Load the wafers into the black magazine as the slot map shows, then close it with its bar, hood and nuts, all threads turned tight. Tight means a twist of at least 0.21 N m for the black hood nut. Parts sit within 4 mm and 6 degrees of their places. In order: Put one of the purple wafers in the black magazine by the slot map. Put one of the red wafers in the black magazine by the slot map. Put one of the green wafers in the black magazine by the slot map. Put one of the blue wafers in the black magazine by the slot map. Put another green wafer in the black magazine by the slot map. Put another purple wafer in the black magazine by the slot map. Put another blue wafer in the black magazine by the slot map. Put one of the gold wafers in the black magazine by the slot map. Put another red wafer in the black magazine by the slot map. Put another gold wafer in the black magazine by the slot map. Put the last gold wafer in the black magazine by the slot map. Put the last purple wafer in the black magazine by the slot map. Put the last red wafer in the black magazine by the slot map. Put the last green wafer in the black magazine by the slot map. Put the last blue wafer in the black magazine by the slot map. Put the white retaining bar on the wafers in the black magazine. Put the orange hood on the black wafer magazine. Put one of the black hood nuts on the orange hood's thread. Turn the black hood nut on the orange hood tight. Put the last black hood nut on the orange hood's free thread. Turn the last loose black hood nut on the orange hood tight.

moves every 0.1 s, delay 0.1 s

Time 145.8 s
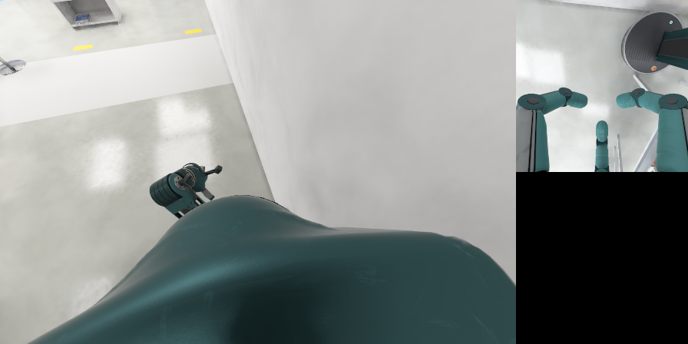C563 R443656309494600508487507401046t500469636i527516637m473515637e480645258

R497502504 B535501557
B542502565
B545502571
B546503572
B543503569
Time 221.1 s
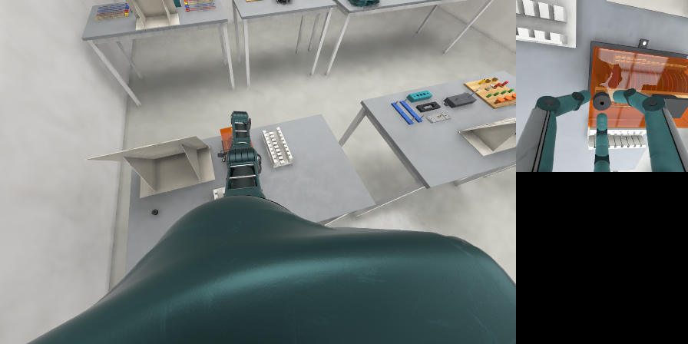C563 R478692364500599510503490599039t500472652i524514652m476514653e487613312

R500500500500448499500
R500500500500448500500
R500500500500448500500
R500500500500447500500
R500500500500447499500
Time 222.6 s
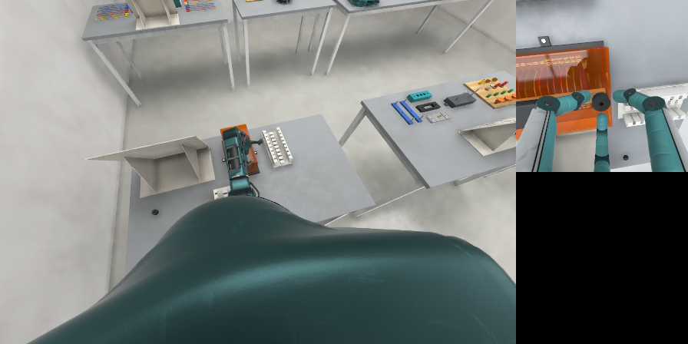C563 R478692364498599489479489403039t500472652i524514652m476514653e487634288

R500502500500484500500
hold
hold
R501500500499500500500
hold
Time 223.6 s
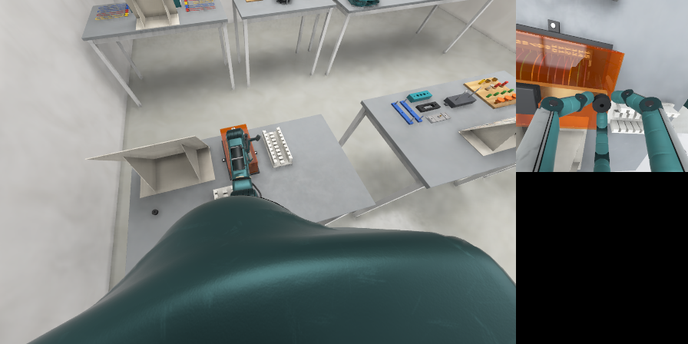C563 R478693364499599488494488401029t500477653i521512653m481511653e488635288

Rt500500499
R501500499500506500500t500499500i495497500m500500499
R501500499500516500500t500505498i495497497m506496497
R501501499500529500500t500511497i491495495m511493494
R500501500500542500500t500512496i489493493m514492493
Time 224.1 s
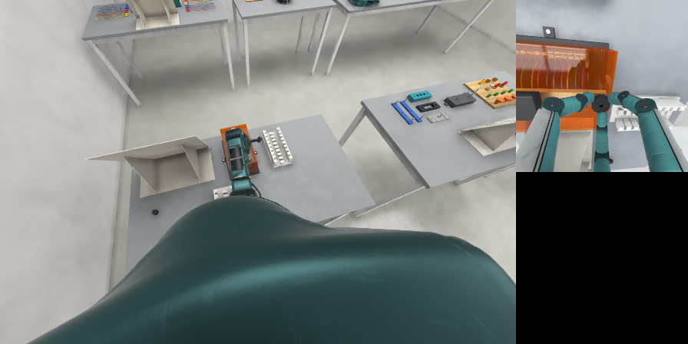C563 R478693364497599489478488403025t500478653i517510653m482511653e487634288

R500500500499550500500t500509496i491495495m512493494
R500500499500553500500t500509496i490494495m514492493
R500500499500553499500t500510496i489494494m515492493
R500500500500553499500t500511496i487493494m517491492
R500500500500552500500
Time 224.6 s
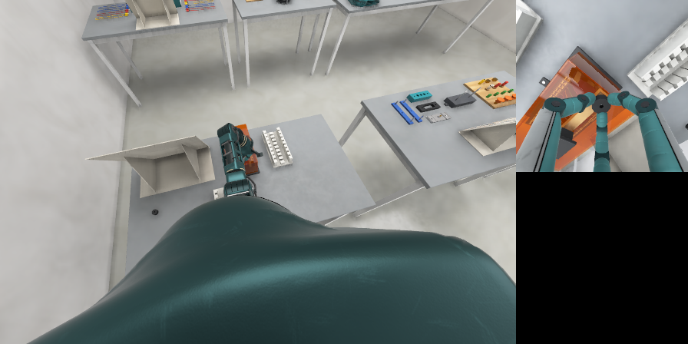C563 R478693364489599495409488460023t500480652i516509652m482510653e484630294

R500500500500552500500i487493493m516491492
R500500500499552500500t500511495i487494493
R500500500499553500500
R501500500500553500500
R501500500500553501500i487494493m516492492
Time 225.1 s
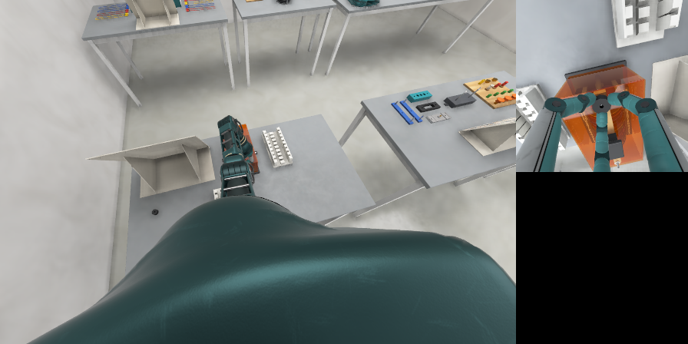C563 R478693364491599506416489553023t500480652i516509652m482510653e482620305

R501500500500552501500i487494494m516492492
R501500500500553501500i487494494m516492492
R501500500500553501500i487494494m517492492
R501500500500553501500i486494494m517492492
R501500500500553501500i486494494m517492492
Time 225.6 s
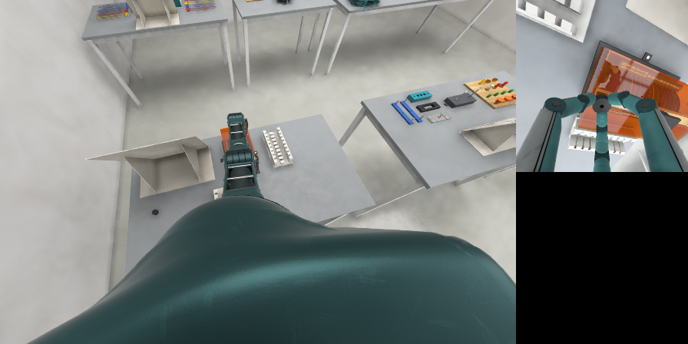C563 R478693363502599512506488599023t500480652i517510652m482510653e486613312

R501500500500553501500i486494493m517493492
R501500500500553501500i486495493m517493492
R501500499501553501500i486495493m517493492
R501500499501553500500i486495493m517493491
R501500499501554500500i486495493m517493492
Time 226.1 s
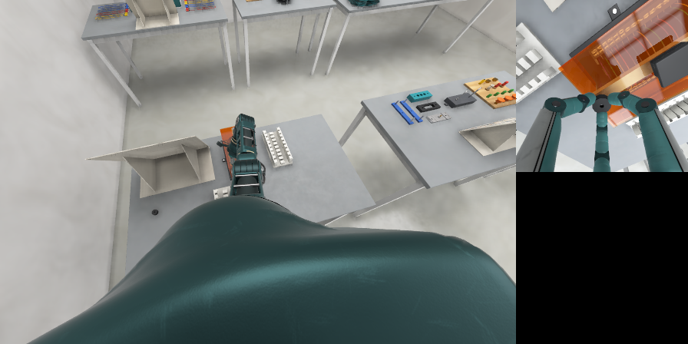C563 R478693364510599507580488559023t500480652i517510652m482510653e490620306

R501500499501554501500i486495493m517493491
R501500499501553501500i486495494m517494492
R501500499501553500500i486495494m517493492
R501500499501553500500i486495494m517494492
R501500499501553500500i486496494m517494492
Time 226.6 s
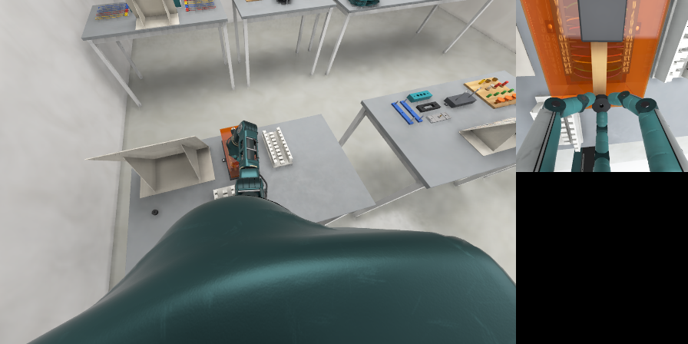C563 R478693364511599495593487466023t500480652i517510652m483510653e492629296

R501500499501553500500i486496494m517494492
R500500499502547499500i486496494m517494492
R500500499502536499500i486496494m517494492
R500500499501524500500i486496494m517494492
R499500499501511500500i486496494m517494492
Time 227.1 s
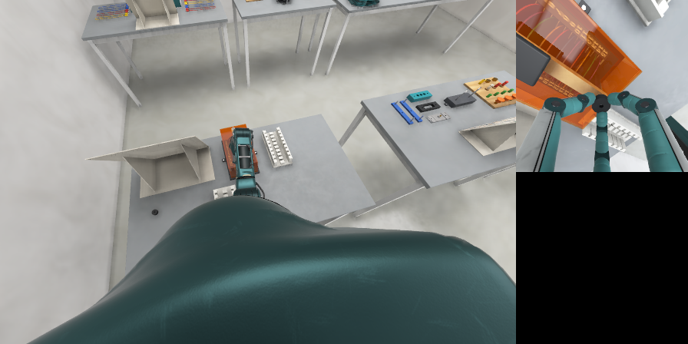C563 R478693364504599488537488408023t500480652i516509652m483510653e490634289

Ri486496494m517494492
Ri486496494m517494492
Ri486496494m517494492
Rt500506497i493498497m509497496
R499500499500498500500t500501500i499500500m501500500
R499499499500492500500t500499500i501500500m499500500
R499497499501484500500t500498500i501501500m499501500
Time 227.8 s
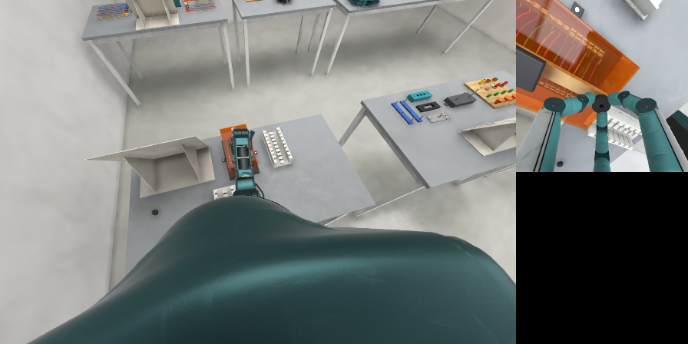C563 R478693364504599489535488407024t500479652i517510652m482510653e489634288

R499496499501472501500i502501500m498501500
R499496499501458501500t500498499i502501499
R500497500501450501500t500495500i506503500m494503500
R500499501501448501500t500494500
R500500501500448501500t500497500
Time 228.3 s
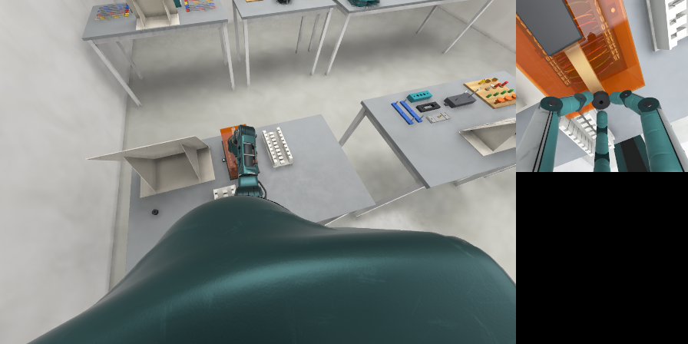C563 R478692364509599493581489443032t500475652i520512652m479512653e492633292

R500500501500447500500
R500499500500447500500
R500499500500448500500
R500499500500448501500
R500500500499448501500
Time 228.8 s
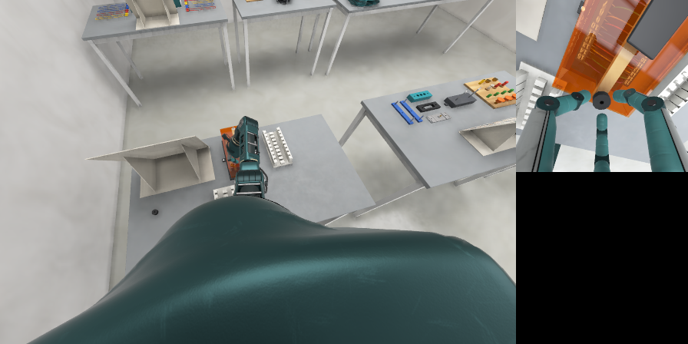C563 R478692364510599504593489536040t500471652i524514653m475514653e492624302

R500500500499448500500
R500500500500447500500
R500499499500447500500
R499499499500447500500
R500499500500448500500
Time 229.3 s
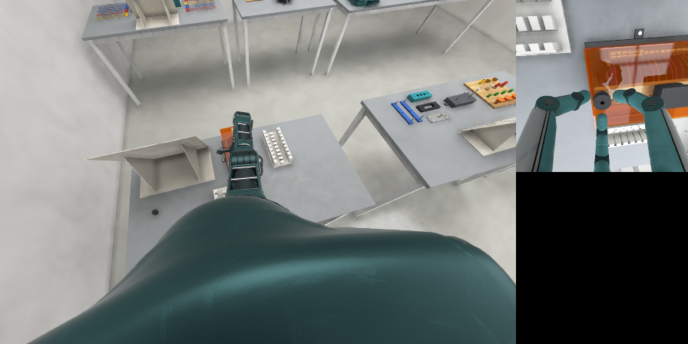C563 R478692364501599511512489599040t500471652i524514653m475514653e486612313

R500500500500448499500
R500500500500448499500
R499500500500448500500
R500500500500447500500
R500500500500448500500
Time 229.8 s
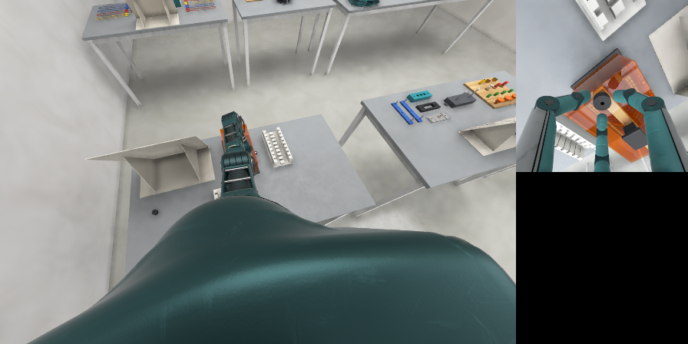C563 R478692364491599507425489566040t500471652i524514653m475514653e482618307

R500500500500448499500
R500500500501447499500
R500501500500447500500
R500501500500448500500
R500500500500448500500
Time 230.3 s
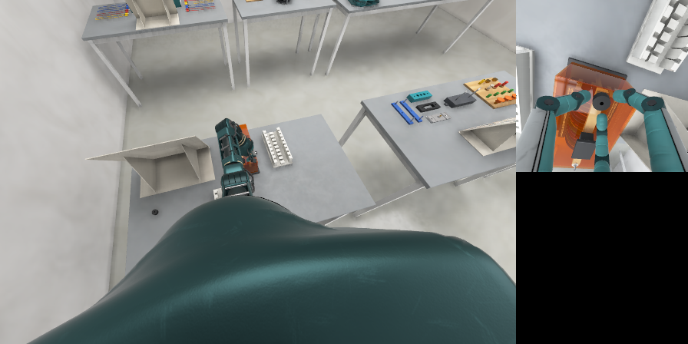C563 R478692364490599497404489475040t500471652i524514653m475514653e482628296

R500500500500448500500
R500501500500448501500
R500502500500447501500
R500503500500453501500
R500503500500464500500
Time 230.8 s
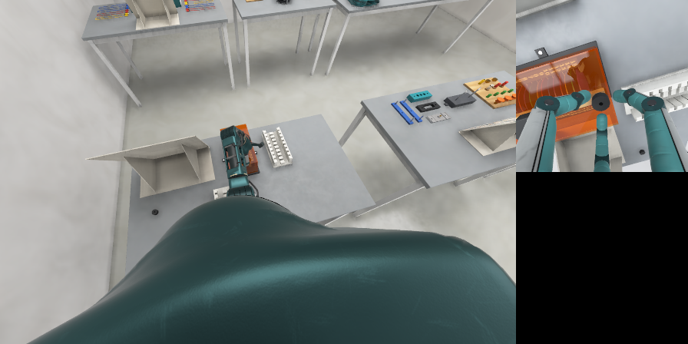C563 R478692364496599489466488407040t500471652i524514653m475514653e487634289

R500502501500477500500
R500501500500490501500
hold
hold
hold
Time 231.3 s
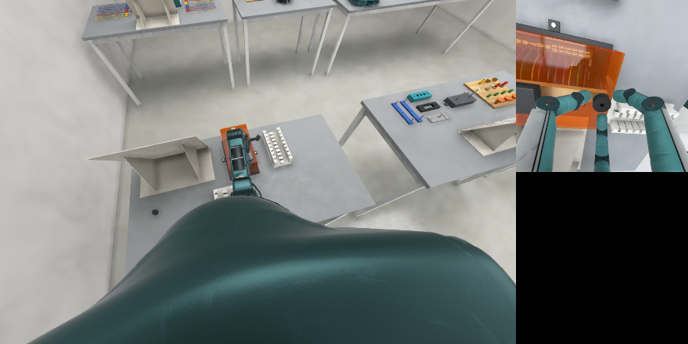C563 R478693364499599488494488401040t500471652i524514653m475514653e488635288

Rt500505500i495497500m505497500
hold
Rt500505500m505497500
Rt500505500i495497499m506497499
Rt500505500i495497500m505497500
Rt500500499m503499500
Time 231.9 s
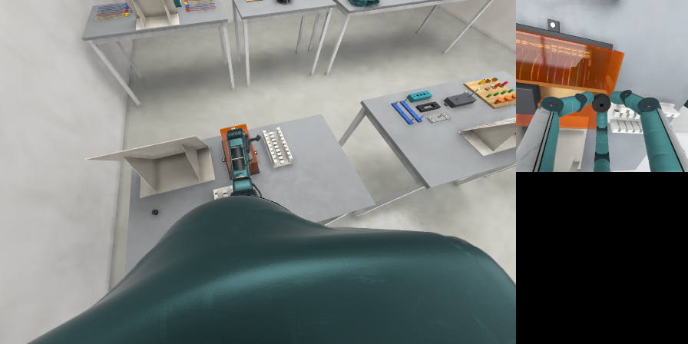C563 R478693364499599488494488401027t500477653i519511652m481511653e488635288

R500500500500506499500t500502499i499499499m502499499
R501500500500516499500t500506498i494497497m508496496
R501501500500529500500t500511496i489494494m513493493
R501500499500542500500
R501500499500550500500t500510496i489493494m513492493
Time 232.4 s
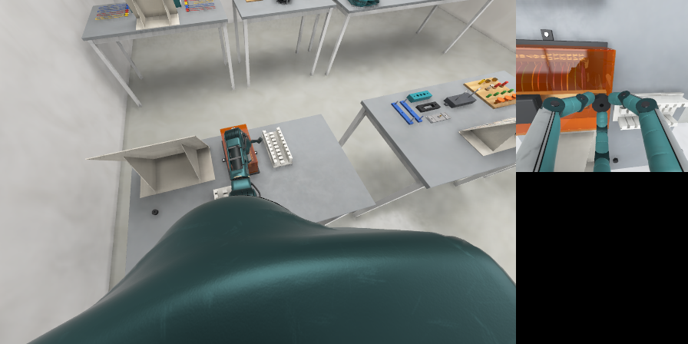C563 R478693364496599489471488405025t500479652i517510652m482510653e487634289

R501500499500552500500t500511496i488493494m514492493
R501500499499553500500i487493493
R501500499499553500500
R501500499500552499500t500511495
R500500499500552499500
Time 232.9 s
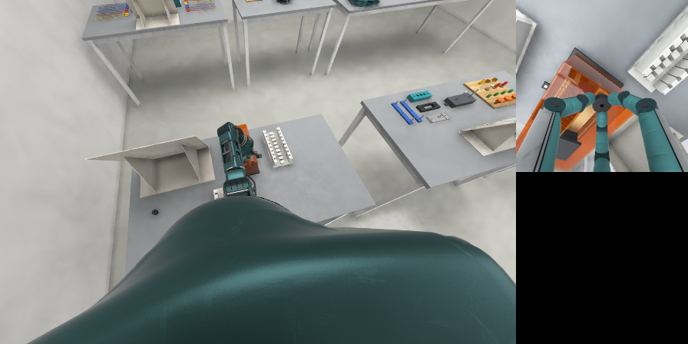C563 R478693364488599496406488469024t500479652i517510652m482510652e483628296

R500500499499552500500
R500500499499553501500
R500500499500553500500
R500500499500552500500
R500500499500552500500
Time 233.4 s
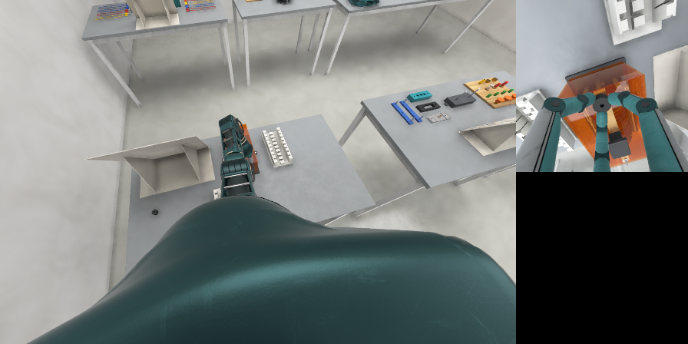C563 R478693364491599508422488561024t500480652i517510652m482510652e482618307

R500500499500553500500
R500500499500553501500
R500500499500552501500
R500500499500552501500
R500500500500552500500
